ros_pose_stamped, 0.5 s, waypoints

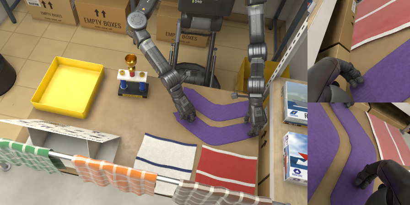R 610 -40 22, -1 -1 -100, 64 77 -1, 47, tips 15 16 125, 24 78 125, 7 78 125, -10 40 66, -21 39 60. L 638 262 23, 0 0 -100, -95 -32 0, 43, tips 15 -18 124, 24 -76 125, 6 -76 125, -10 -41 66, -21 -39 60. Base. Camera 1293 -111 1173, -53 -7 -84, -14 99 1
right_pose: {position: {x: 0.6097, y: -0.0402, z: 0.0224}, orientation: {x: -0.338, y: -0.941, z: 0.004, w: 0.001}}
right_gripper: {position: 0.0473}
right_thumb: {thumb_x: 0.0150, thumb_y: 0.0159, thumb_z: 0.1246}
right_index: {index_x: 0.0237, index_y: 0.0781, index_z: 0.1253}
right_middle: {middle_x: 0.0066, middle_y: 0.0782, middle_z: 0.1251}
right_ring: {ring_x: -0.0098, ring_y: 0.0403, ring_z: 0.0664}
right_little: {little_x: -0.0213, little_y: 0.0393, little_z: 0.0598}
left_pose: {position: {x: 0.6378, y: 0.2615, z: 0.0226}, orientation: {x: 0.813, y: -0.583, z: 0.001, w: 0.001}}
left_gripper: {position: 0.0432}
left_thumb: {thumb_x: 0.0149, thumb_y: -0.0177, thumb_z: 0.1241}
left_index: {index_x: 0.0236, index_y: -0.0759, index_z: 0.1253}
left_middle: {middle_x: 0.0062, middle_y: -0.0759, middle_z: 0.1253}
left_ring: {ring_x: -0.0101, ring_y: -0.0406, ring_z: 0.0664}
left_little: {little_x: -0.0210, little_y: -0.0390, little_z: 0.0598}
base: {forward: 0.0000, left: 0.0000, turn_left: 0.000}

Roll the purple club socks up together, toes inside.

right_pose: {position: {x: 0.6089, y: -0.0396, z: 0.0183}, orientation: {x: -0.338, y: -0.941, z: 0.004, w: 0.001}}
right_gripper: {position: 0.0471}
right_thumb: {thumb_x: 0.0151, thumb_y: 0.0156, thumb_z: 0.1246}
right_index: {index_x: 0.0237, index_y: 0.0785, index_z: 0.1254}
right_middle: {middle_x: 0.0066, middle_y: 0.0786, middle_z: 0.1252}
right_ring: {ring_x: -0.0099, ring_y: 0.0406, ring_z: 0.0662}
right_little: {little_x: -0.0211, little_y: 0.0393, little_z: 0.0600}
left_pose: {position: {x: 0.6375, y: 0.2621, z: 0.0174}, orientation: {x: 0.813, y: -0.583, z: 0.000, w: 0.001}}
left_gripper: {position: 0.0429}
left_thumb: {thumb_x: 0.0148, thumb_y: -0.0180, thumb_z: 0.1243}
left_index: {index_x: 0.0237, index_y: -0.0752, index_z: 0.1254}
left_middle: {middle_x: 0.0062, middle_y: -0.0761, middle_z: 0.1253}
left_ring: {ring_x: -0.0101, ring_y: -0.0406, ring_z: 0.0666}
left_little: {little_x: -0.0207, little_y: -0.0391, little_z: 0.0598}
